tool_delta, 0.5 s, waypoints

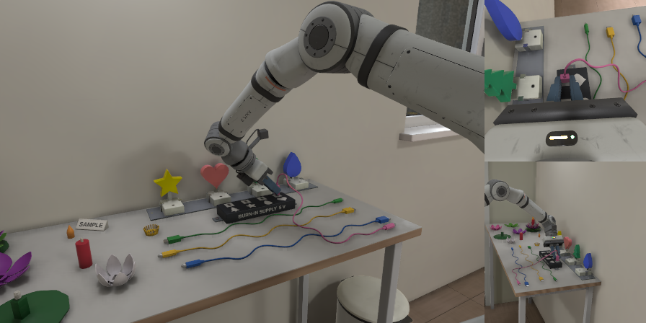R 85 287 805, 63 71 31, 43 2 -90, 16. Camera 339, -1 25 97, 100 2 0

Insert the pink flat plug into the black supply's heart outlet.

R490500513499499500484
